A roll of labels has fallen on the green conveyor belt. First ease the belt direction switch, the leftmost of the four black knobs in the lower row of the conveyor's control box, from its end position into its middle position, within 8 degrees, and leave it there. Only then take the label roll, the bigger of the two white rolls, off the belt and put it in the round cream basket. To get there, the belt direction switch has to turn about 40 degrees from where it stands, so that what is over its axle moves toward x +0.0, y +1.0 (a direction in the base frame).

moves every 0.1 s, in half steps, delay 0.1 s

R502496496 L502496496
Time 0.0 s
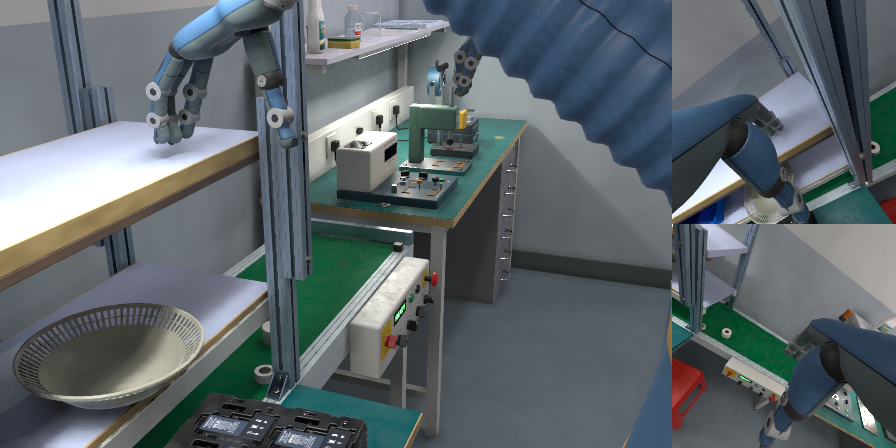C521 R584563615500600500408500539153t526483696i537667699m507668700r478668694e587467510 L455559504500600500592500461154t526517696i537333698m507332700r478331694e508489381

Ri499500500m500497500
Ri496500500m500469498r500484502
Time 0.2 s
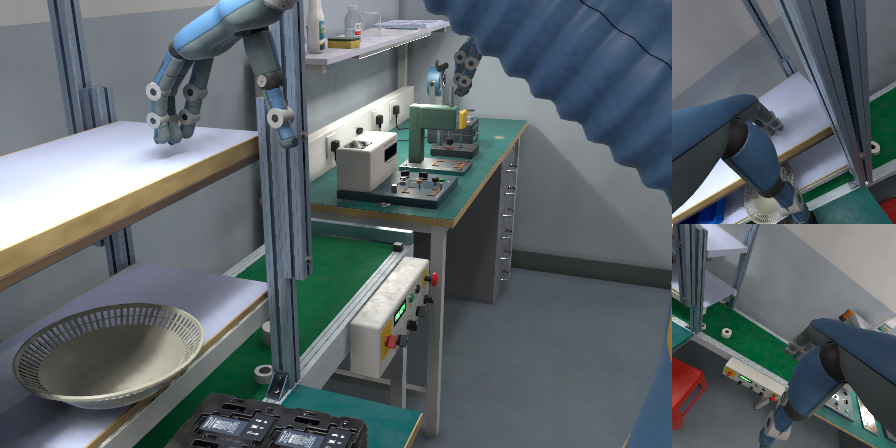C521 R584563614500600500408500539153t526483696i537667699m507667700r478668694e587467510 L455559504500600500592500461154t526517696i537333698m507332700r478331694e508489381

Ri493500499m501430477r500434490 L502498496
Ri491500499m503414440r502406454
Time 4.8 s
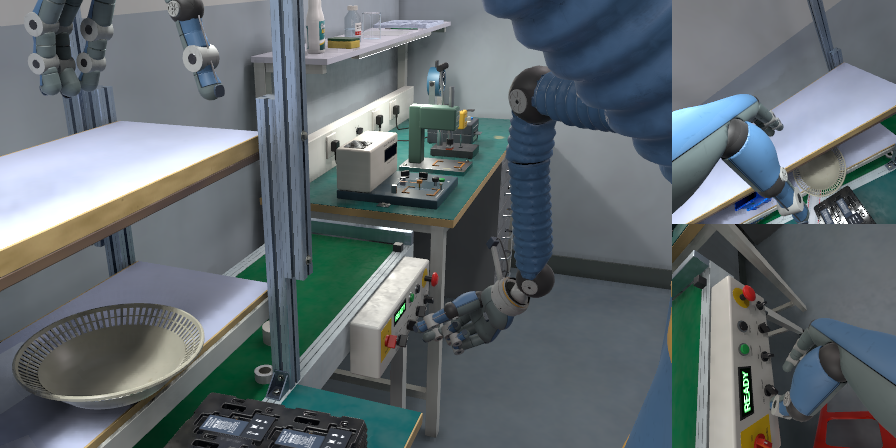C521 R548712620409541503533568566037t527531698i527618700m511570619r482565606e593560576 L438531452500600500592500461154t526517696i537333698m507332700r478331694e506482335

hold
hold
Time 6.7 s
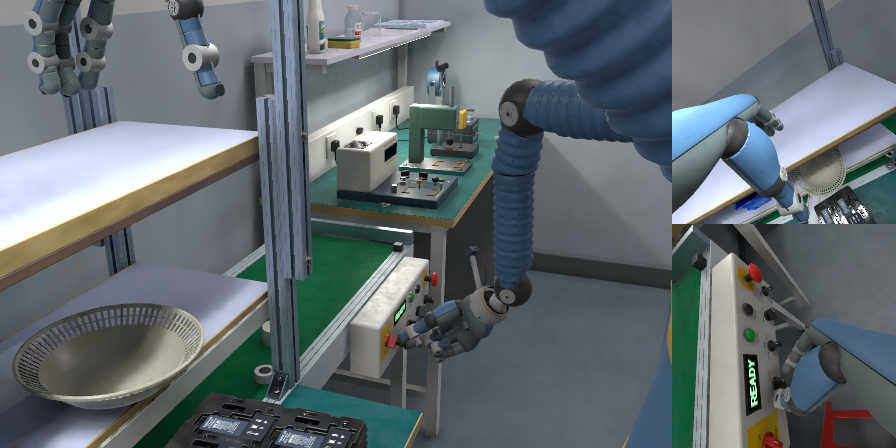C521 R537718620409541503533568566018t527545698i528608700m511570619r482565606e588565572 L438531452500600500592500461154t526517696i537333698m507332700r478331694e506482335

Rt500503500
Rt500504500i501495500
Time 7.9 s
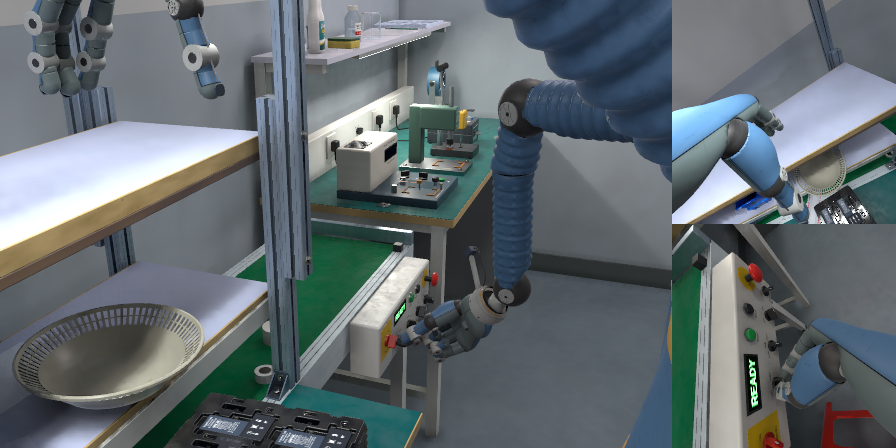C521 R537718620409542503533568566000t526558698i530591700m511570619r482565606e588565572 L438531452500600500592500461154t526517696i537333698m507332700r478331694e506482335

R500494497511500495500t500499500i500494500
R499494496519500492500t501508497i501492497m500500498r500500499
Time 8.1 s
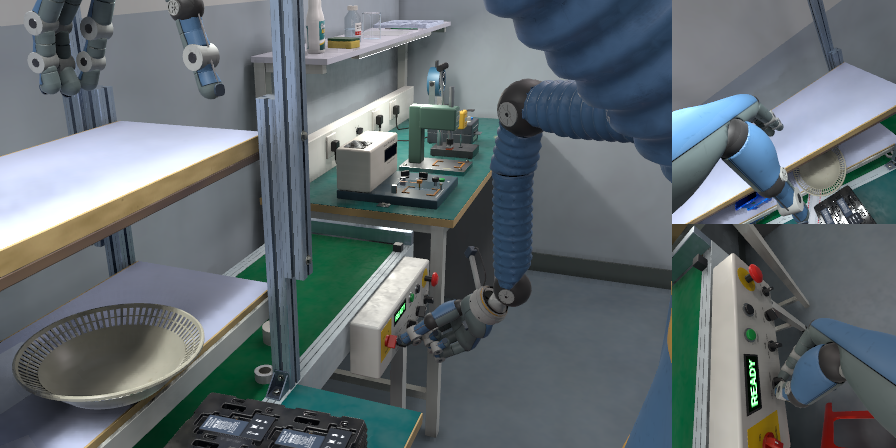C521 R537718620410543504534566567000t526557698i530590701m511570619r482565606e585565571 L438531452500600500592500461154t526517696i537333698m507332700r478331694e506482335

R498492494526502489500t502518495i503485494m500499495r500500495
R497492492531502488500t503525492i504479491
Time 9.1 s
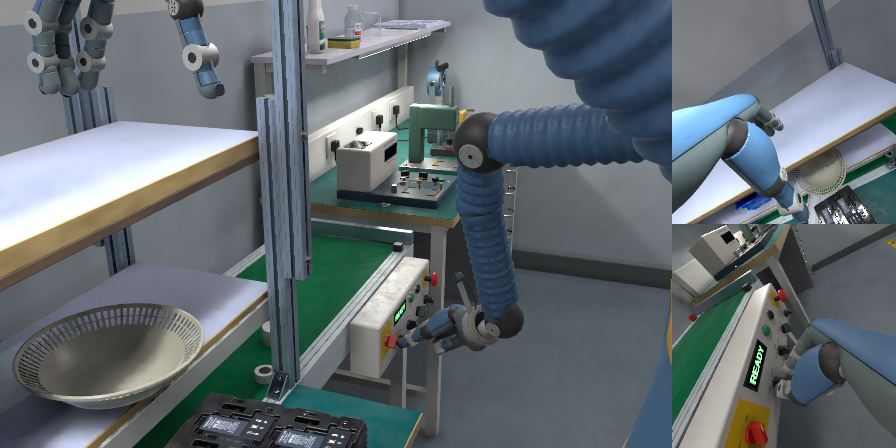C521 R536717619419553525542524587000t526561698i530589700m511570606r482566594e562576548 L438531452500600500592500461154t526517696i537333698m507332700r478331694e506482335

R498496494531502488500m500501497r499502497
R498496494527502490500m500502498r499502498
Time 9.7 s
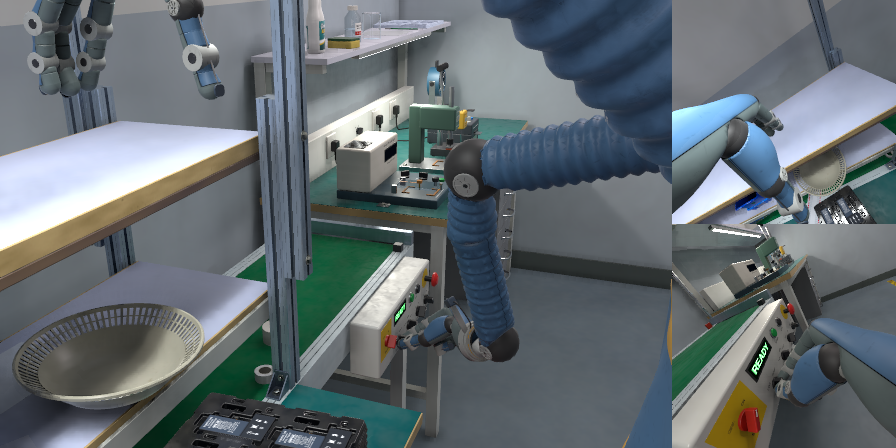C521 R536717619424553537544501590000t526561698i530589700m511572602r481568590e557585537 L438531452500600500592500461154t526517696i537333698m507332700r478331694e506482335

R502496499501500502500t503521493i504478492
hold
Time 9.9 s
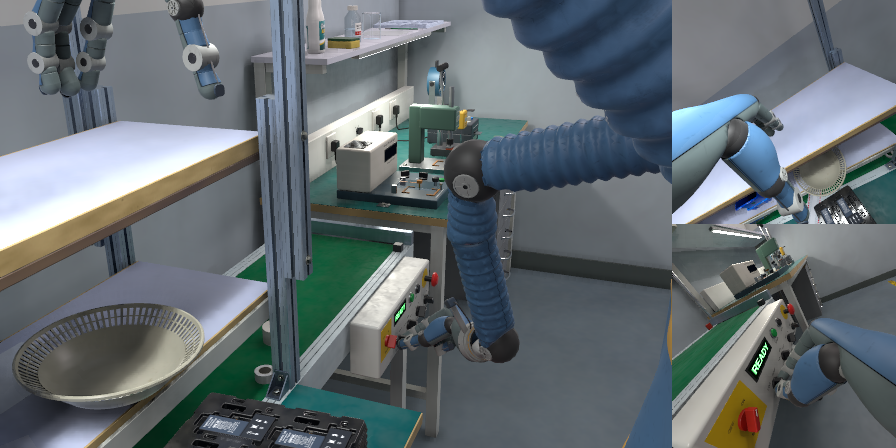C521 R536717619424553537544501590000t526561698i531589700m511572601r481569590e557586537 L438531452500600500592500461154t526517696i537333698m507332700r478331694e506482335

hold
hold
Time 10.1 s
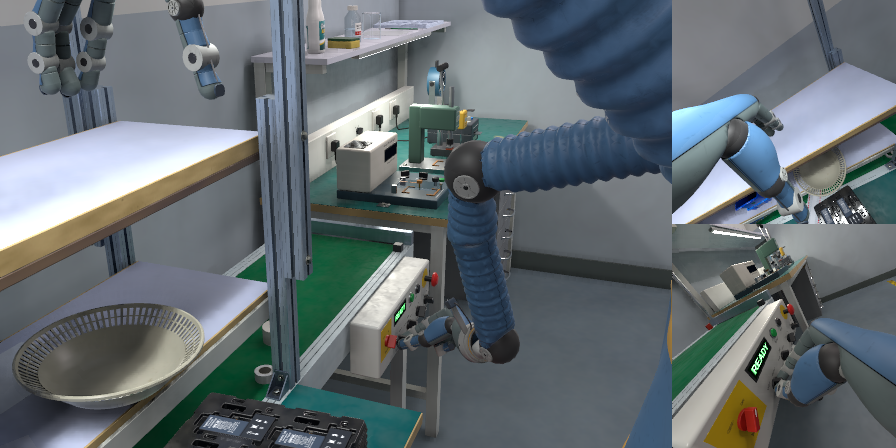C521 R536717619424553537544501590000t527560698i532589700m511572601r481569590e557586537 L438531452500600500592500461154t526517696i537333698m507332700r478331694e506482335

Rt502520493i502481492
R502494499t501509497i501491497
Rt500499500i500501500
Rt500498500i500502500
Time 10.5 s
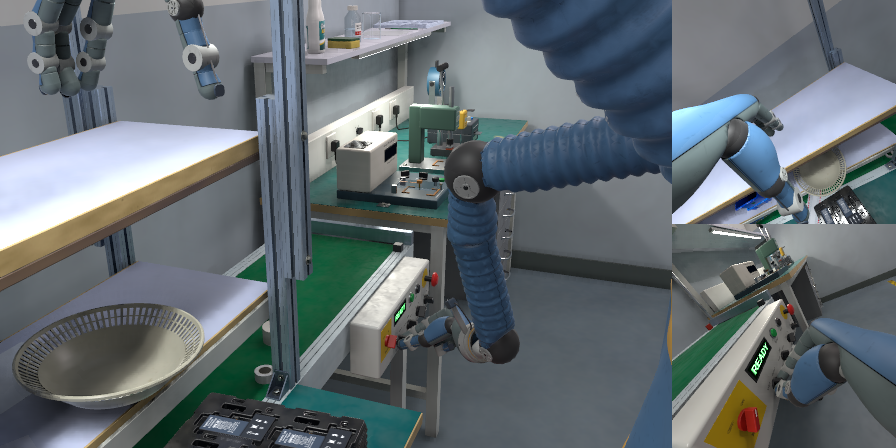C521 R536717619424553537544501590000t527560698i531589700m511572601r481569590e557586537 L438531452500600500592500461154t526517696i537333698m507332700r478331694e506482335

Rt500498500i500503500
R502492496t500497500i500504500
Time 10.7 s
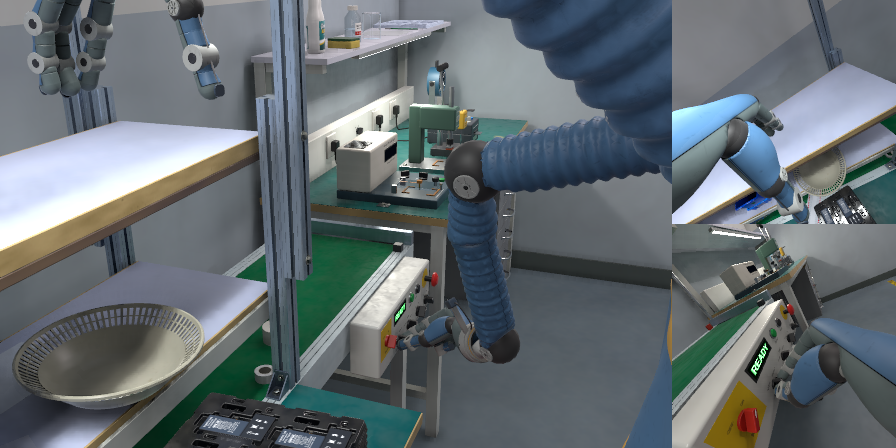C521 R537717619424553537544501590000t526558698i531591700m511572601r481569590e557586537 L438531452500600500592500461154t526517696i537333698m507332700r478331694e506482335

R513484491t501491500i499510500m500500503r500498505e494498492
R526472484500498497500t500483500i497517500m500498512r500498508
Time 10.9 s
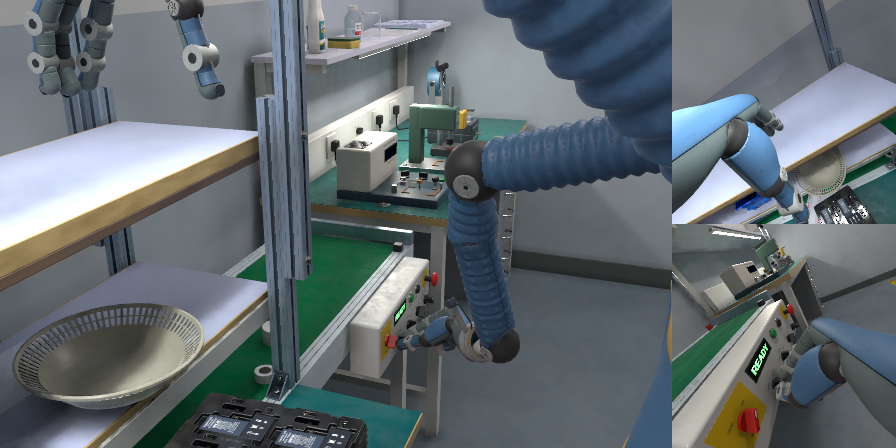C521 R537717619424553537544501590000t526556698i531593700m511572601r481569590e557586537 L438531452500600500592500461154t526517696i537333698m507332700r478331694e506482335

R540450474501492494500t500477500i497517500m500499508r500498508
R547426466501484492500t500475500i497520500m500496508r500499509
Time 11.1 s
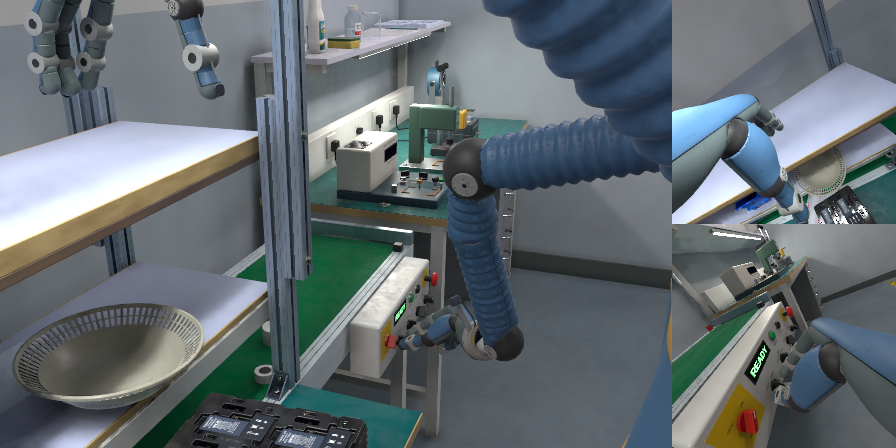C521 R540714617424554536543500590021t527541698i529607700m511570610r481567597e556583536 L438531452500600500592500461154t526517696i537333698m507332700r478331694e506482335

R545402456501476487500t500474500i498524500m500498506r500498507
R529384452501468484500i498522500m500498506r501498506e472412485
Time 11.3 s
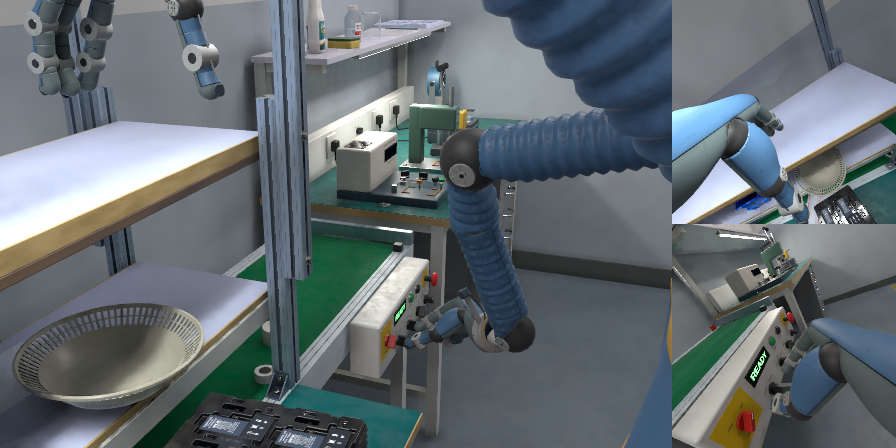C521 R544707614424557532538499593043t527525698i527620700m511568613r481566603e554576537 L438531452500600500592500461154t526517696i537333698m507332700r478331694e506482335

R502376447503464480500m500502506e465402468
R473378445503460480500r500500502e462400454
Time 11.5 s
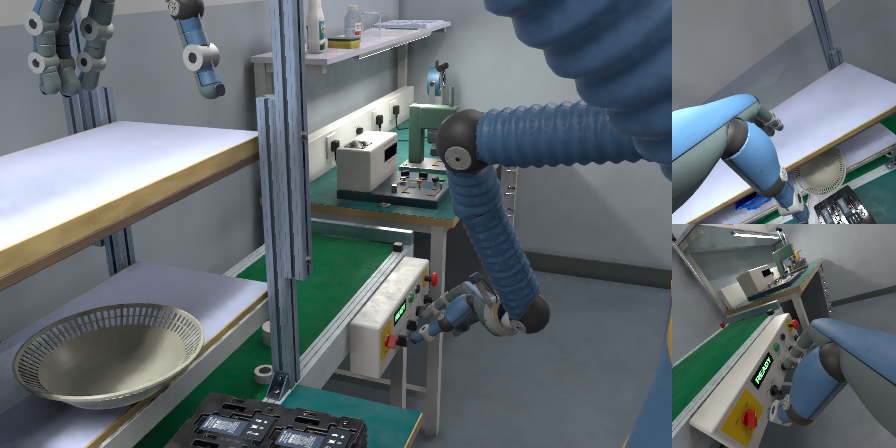C521 R546697609425561524528496596058t526516698i526633700m511568617r482565605e551568534 L438531452500600500592500461154t526517696i537333698m507332700r478331694e506482335

R442388446503462480500m500502503r500500501
R417402449502464482500
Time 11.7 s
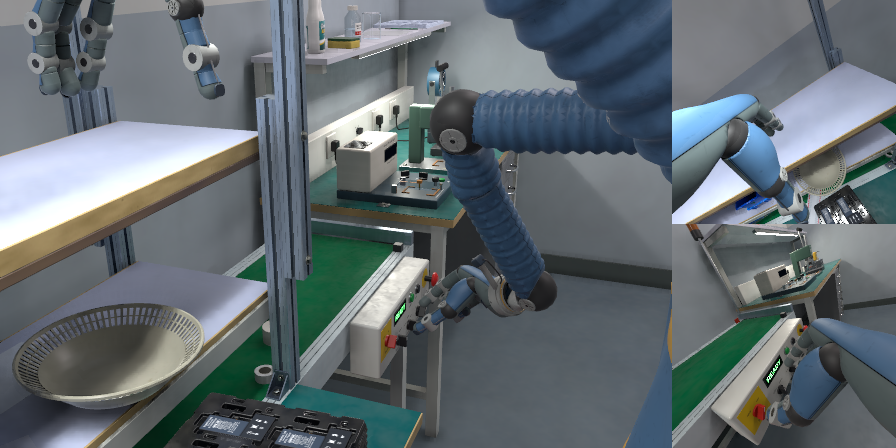C521 R542687604426566516517494598060t526515698i526634700m511570619r482565606e548558530 L438531451500600500592500461154t526517696i537333698m507332700r478331694e506482335

R397416453502466482500
R385428457502466482500e474414425
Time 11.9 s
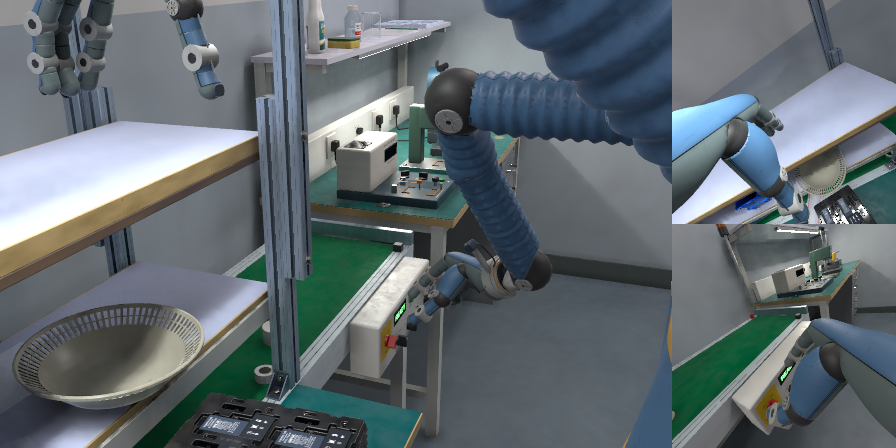C521 R534680599429570509507494600061t526515698i526634700m511570620r482565606e545549524 L438531451500600500592500461154t526517696i537333698m507332700r478331694e506482335

R379440461503468483500e478426427
R372450466503468483500e482436430
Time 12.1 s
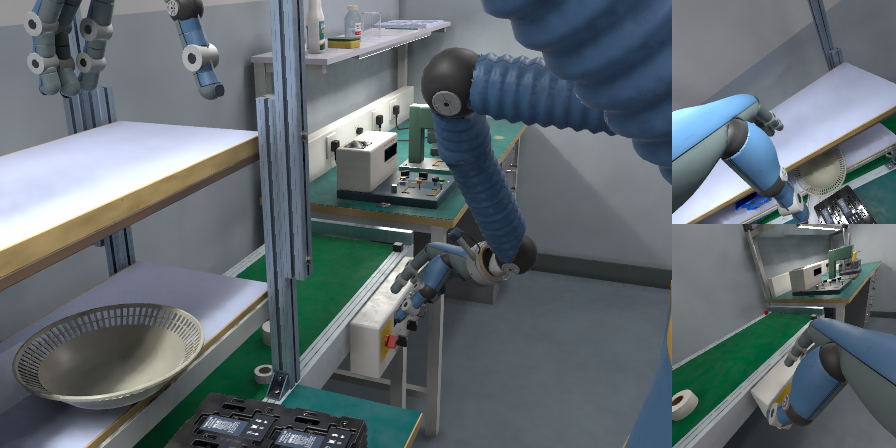C521 R526677596432573504499493600061t526515698i526634700m511570620r482565606e544545521 L438531452500600500592500461154t526517696i537333698m507332700r478331694e506482335

R367458469503468483500e488444442
R364464472500468483500e492452451
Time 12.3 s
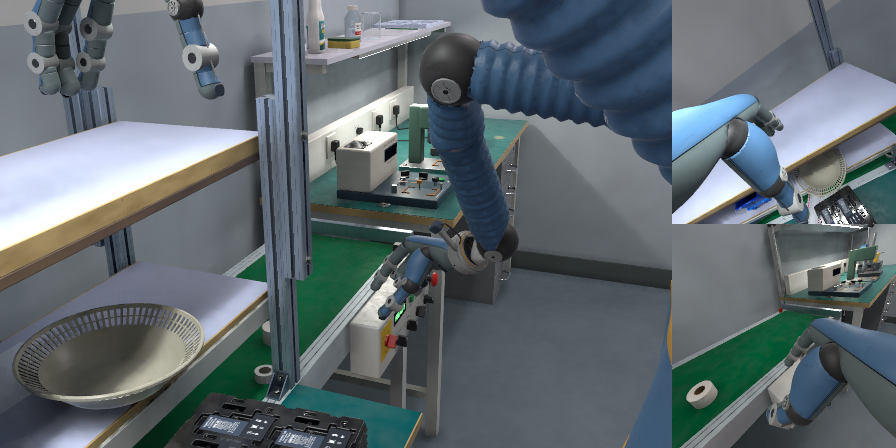C521 R513673593436577497487493599061t526515698i526634700m511570620r482565606e542536513 L438531452500600500592500461154t526517696i537333698m507332700r478331694e506482335

R365468473500470483500
R365472473500472483500
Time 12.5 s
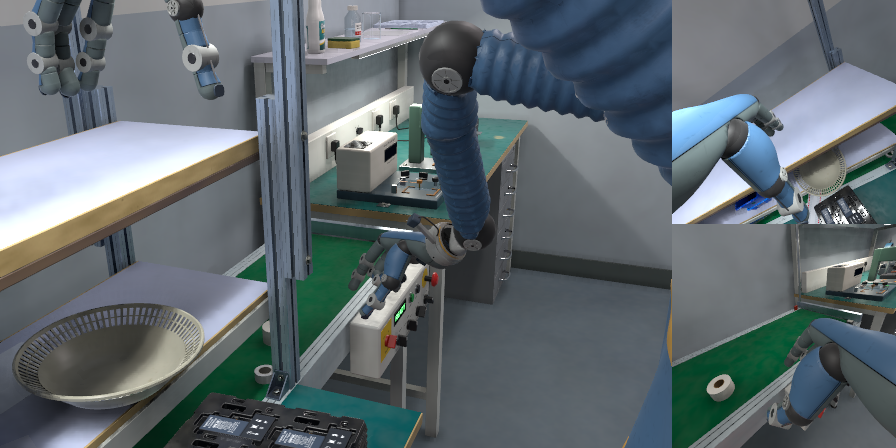C521 R504671590440579492479495598061t526515698i526634700m511570620r482565606e542534511 L438531451500600500592500461154t526517696i537333698m507332700r478331694e506482335

R365478473503472483500
R366482471503472483500e501488492
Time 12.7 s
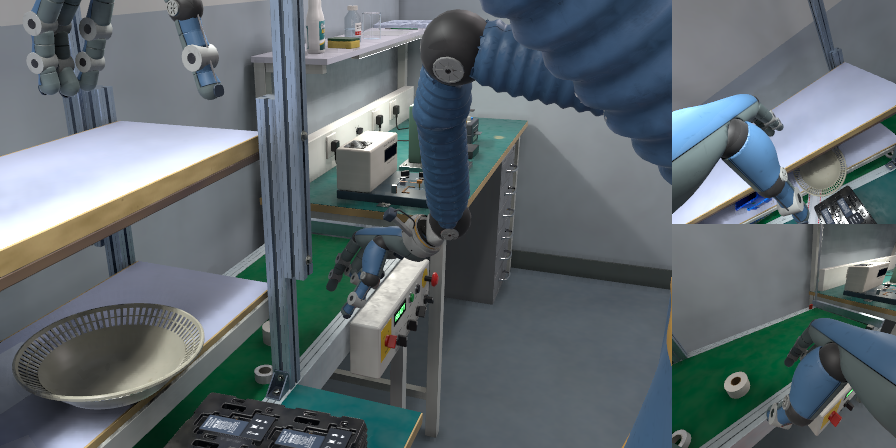C521 R490669587447583485469497595061t526515698i526634700m511570620r482565606e543528508 L438531451500600500592500461154t526517696i537333698m507332700r478331694e506482335

R369484468502474486500e502496499
R380486470501476487500e502502506
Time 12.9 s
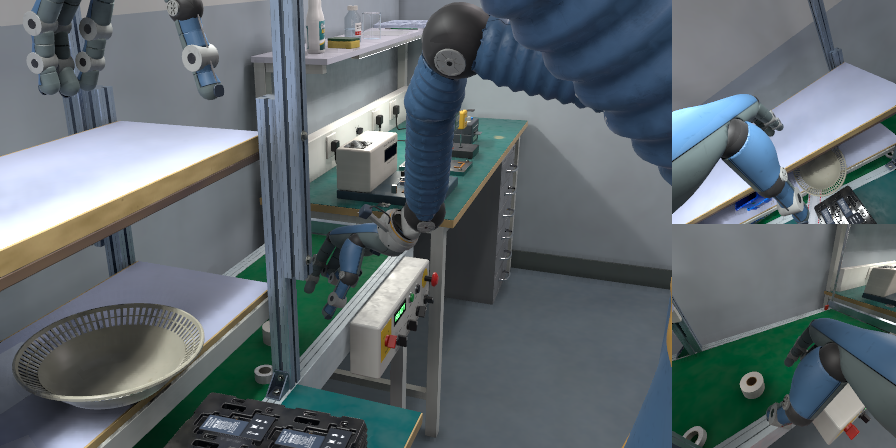C521 R479669584452586481460499592061t526515698i526634700m511570620r482565606e543527508 L438531451500600500592500461154t526517696i537333698m507332700r478331694e506482335

R404488473501482492500e502506513
R432490480503488493500
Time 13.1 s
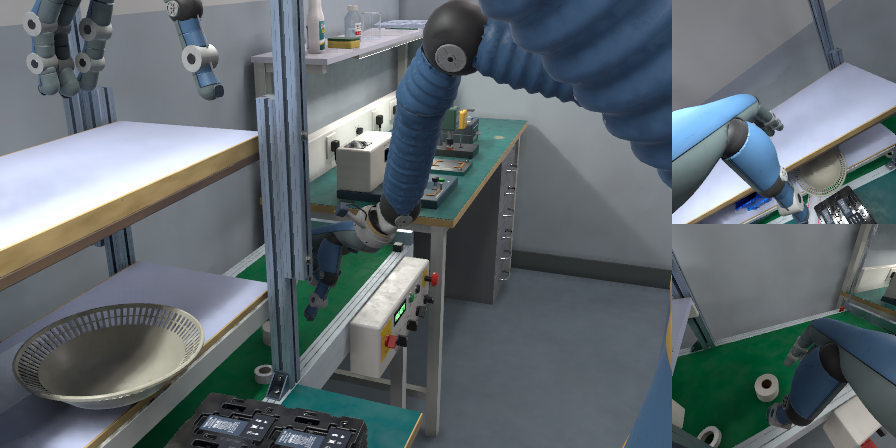C521 R471668582456587478456500590061t526515698i526634700m511570620r482565606e543526508 L438531451500600500592500461154t526517696i537333698m507332700r478331694e506482335

R463492487
hold
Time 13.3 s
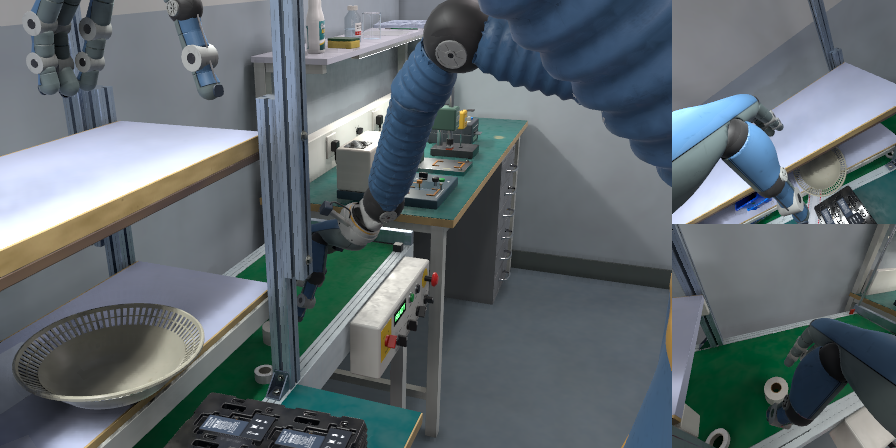C521 R466668580459588477453501588061t526515698i526634700m511570620r482565606e544525510 L438531451500600500592500461154t526517696i537333698m507332700r478331694e506482335

hold
hold
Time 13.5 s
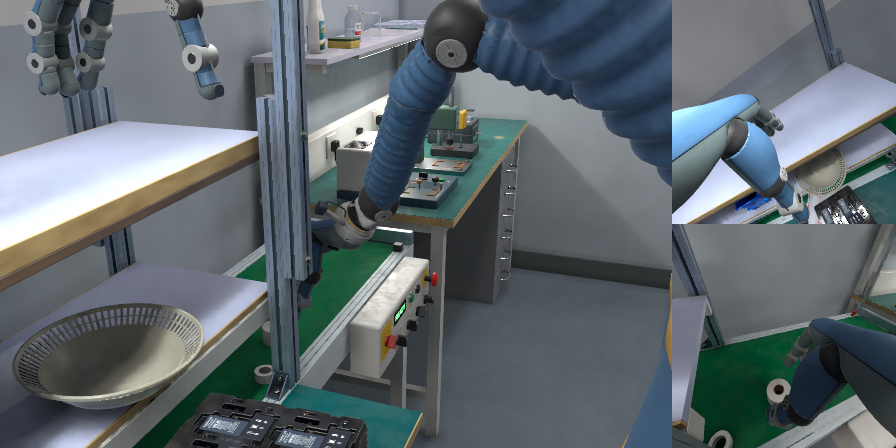C521 R464667580459589478452500588061t526515698i526634700m511570620r482565606e544525509 L438531451500600500592500461154t526517696i537333698m507332700r478331694e506482335

hold
hold
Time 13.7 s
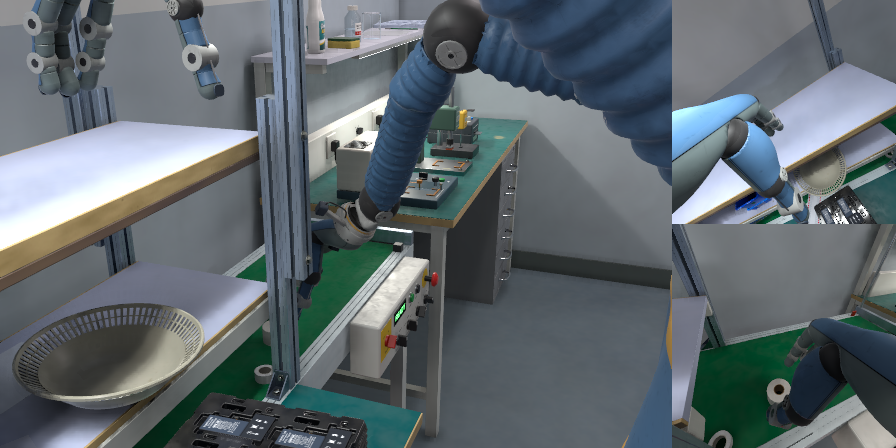C521 R464668580459588478452500588061t526515698i526634700m511570620r482565606e544525509 L438531451500600500592500461154t526517696i537333698m507332700r478331694e506482335

hold
hold
R503498498
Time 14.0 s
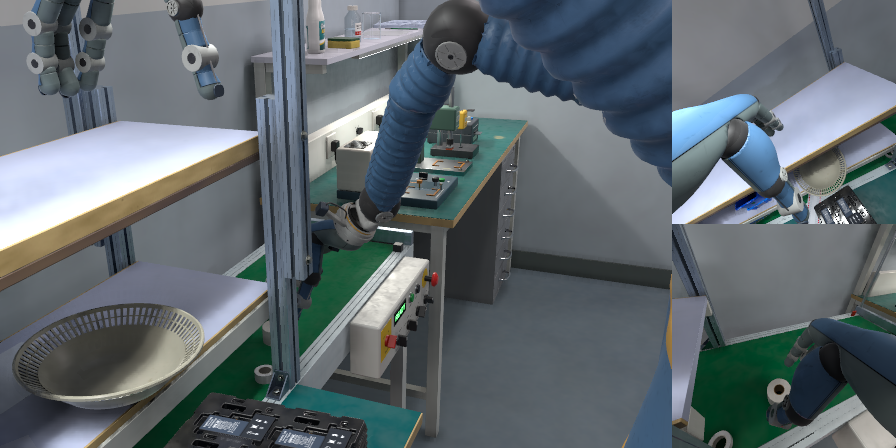C521 R464668580459588478452500588061t526515698i526634700m511570620r482565606e544526509 L438531451500600500592500461154t526517696i537333698m507332700r478331694e506482335

hold
hold
R500506500t500505500i500497500
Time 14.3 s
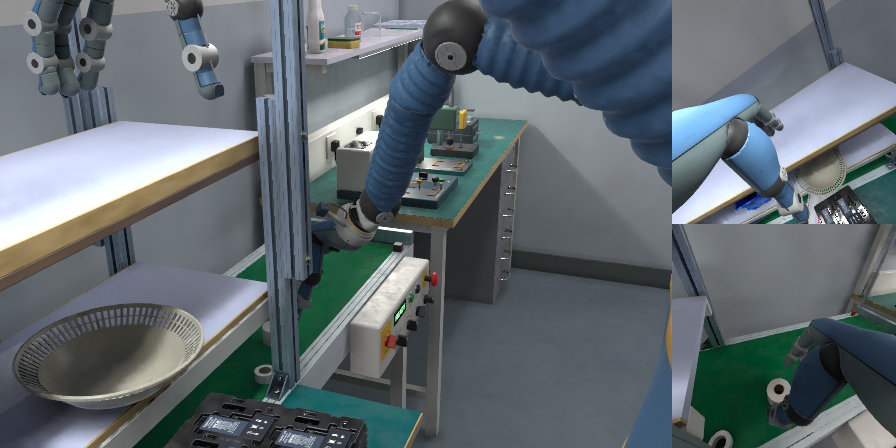C521 R465668580459588478452500588061t526515698i526634700m511570620r482565606e543526509 L438531451500600500592500461154t526517696i537333698m507332700r478331694e506482335

R495518503
R490538507i500497500
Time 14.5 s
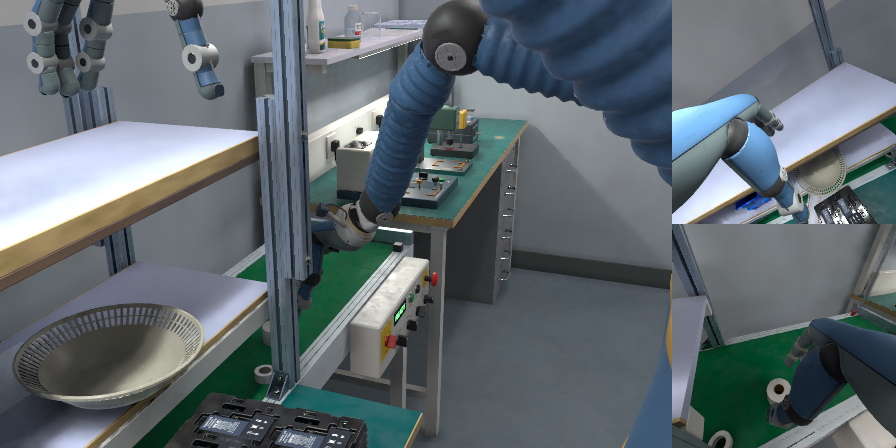C521 R464669580459588478452500588056t527518698i526632700m511570620r482565606e543527509 L438531451500600500592500461154t526517696i537333698m507332700r478331694e506482335

R485552510t500501500i500499500
R486560508t500507499i501493499m500500497r500500498
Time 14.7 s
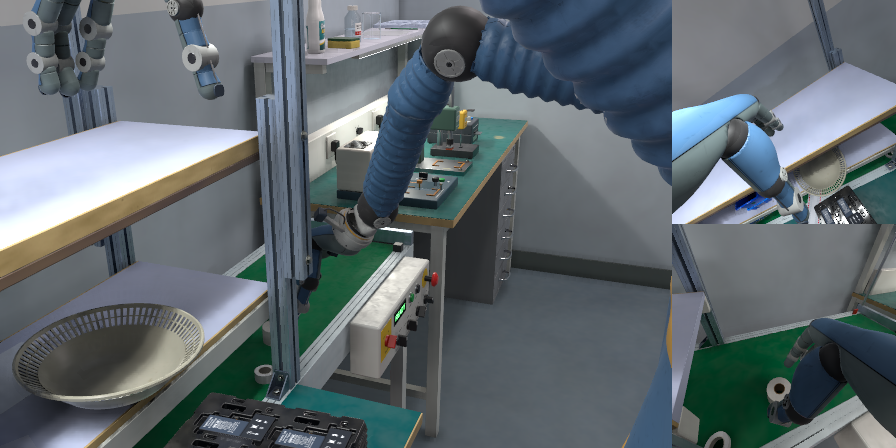C521 R463674581459588477452501588055t527520698i526631700m511570620r482565606e543531511 L438531451500600500592500461154t526517696i537333698m507332700r478331694e506482335

R488558504501500502500t500501500i500498500m499500500r499500500
R493550497t500509499i501492499m500500497r500500497e489572505
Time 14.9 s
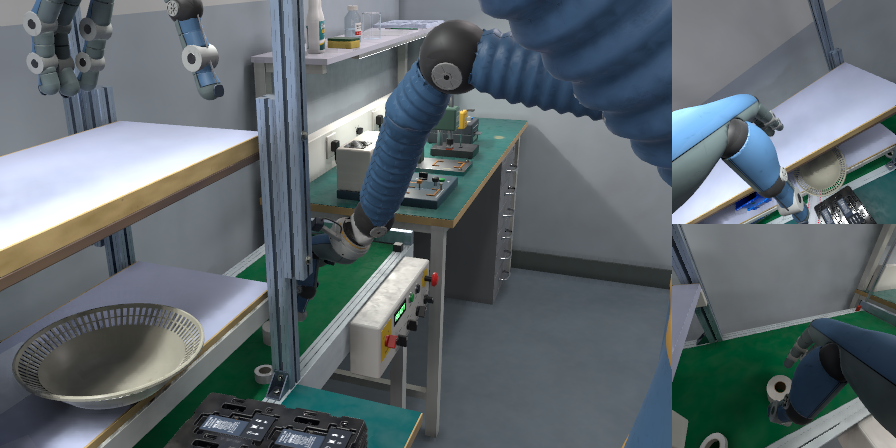C521 R462678582459588477452501588050t527523698i527628700m511570618r482565605e543534513 L438531451500600500592500461154t526517696i537333698m507332700r478331694e506482335

R497536495t500497500i500502500m500500502r500500501e490560500
R498520494
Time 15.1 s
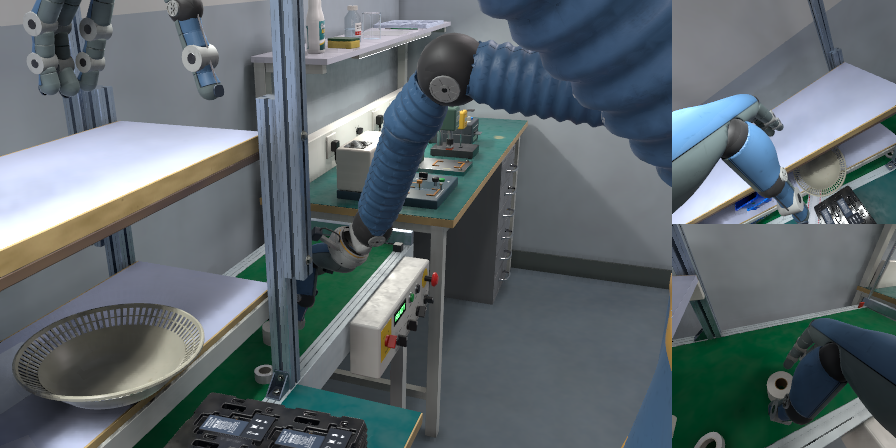C521 R461682582459588477452501588046t527525698i527625700m511570618r481565604e542538514 L438531452500600500592500461154t526517696i537333698m507332700r478331694e506482335

hold
Rr500500501
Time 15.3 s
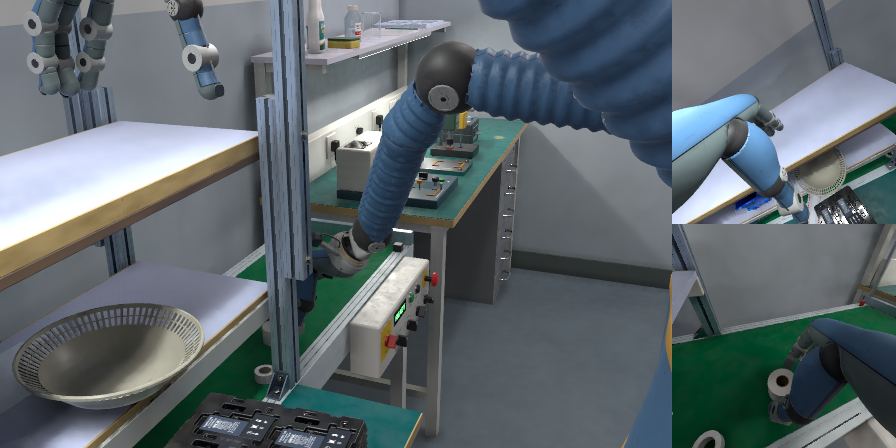C521 R461684582459588477452500588052t527521698i527628700m511570620r482565606e541542512 L438531451500600500592500461154t526517696i537333698m507332700r478331694e507482335

hold
hold
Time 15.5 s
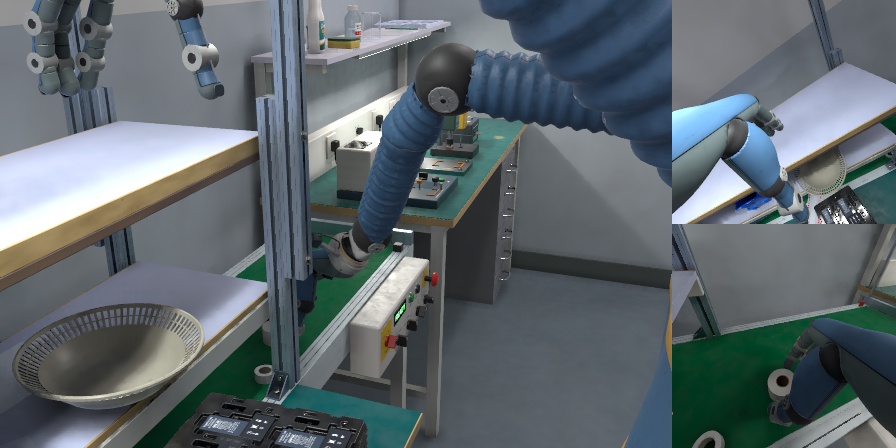C521 R461684582459588477452500588053t527521698i527629700m511570620r482565606e541542512 L438531451500600500592500461154t526517696i537333698m507332700r478331694e506482335

R502500499t500510500i500492500
R502502499t500513500i500488500
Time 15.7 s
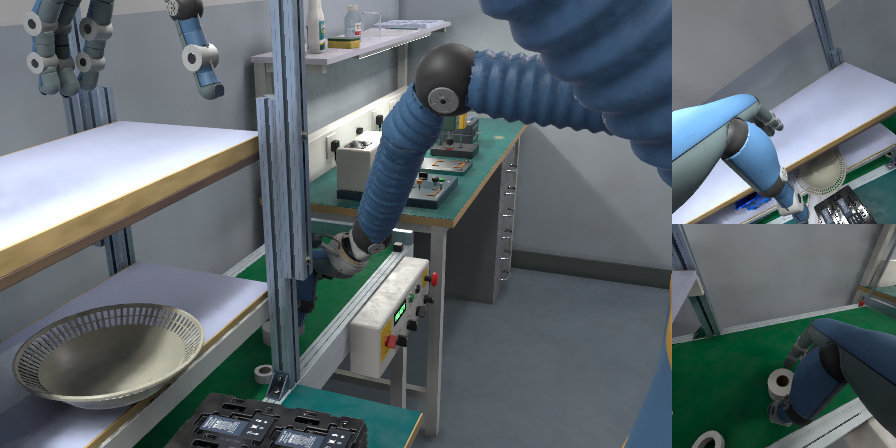C521 R461684582459588478452500588052t527521698i527629700m511570620r482565606e541542512 L438531451500600500592500461154t526517696i537333698m507332700r478331694e506482335

Rt500512500i500488500
Rt500510500i501488500
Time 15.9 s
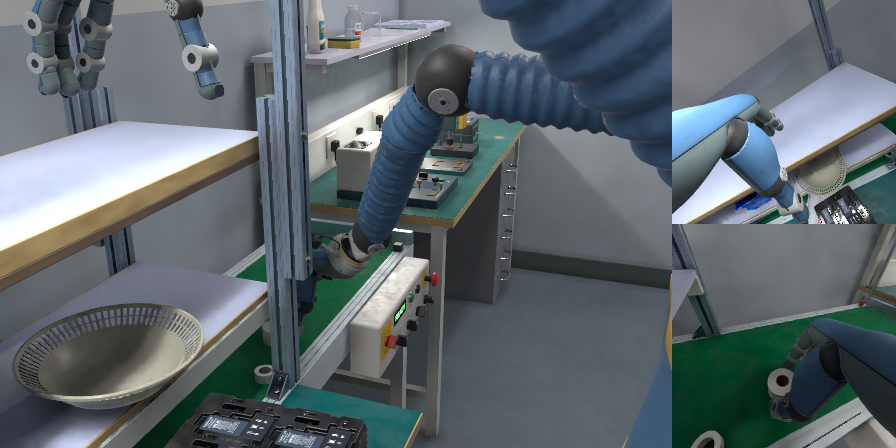C521 R461685582459588478452500588039t527530698i527620700m511570620r482565606e541542512 L438531451500600500592500461154t526517696i537333698m507332700r478331694e506482335

Rt500498500i499500500
Rt500501499i500498499m500500498r500500498
